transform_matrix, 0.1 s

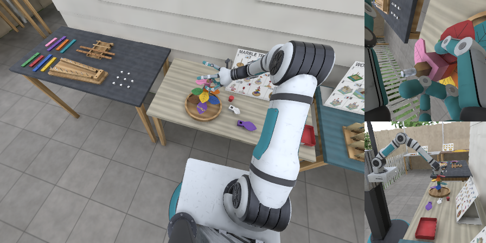R 664 201 977, 7 82 -58, -62 -42 -66, 93, tips 0 -107 138, 35 -11 147, -12 -17 93, -22 30 147, -97 -31 140. Camera 7 202 1649, 47 11 -88, 23 -97 0
matrix: 0.781 -0.621 0.068 0.664 -0.403 -0.416 0.815 0.201 -0.478 -0.664 -0.575 0.977; gripper: 0.093; thumb: 0.000 -0.107 0.138; index: 0.035 -0.011 0.147; middle: -0.012 -0.017 0.093; ring: -0.022 0.030 0.147; little: -0.097 -0.031 0.140

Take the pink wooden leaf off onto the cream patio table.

matrix: 0.781 -0.621 0.068 0.665 -0.403 -0.417 0.815 0.201 -0.478 -0.664 -0.575 0.977; gripper: 0.087; thumb: 0.000 -0.106 0.138; index: 0.026 -0.008 0.147; ring: -0.016 0.023 0.147; little: -0.097 -0.032 0.140
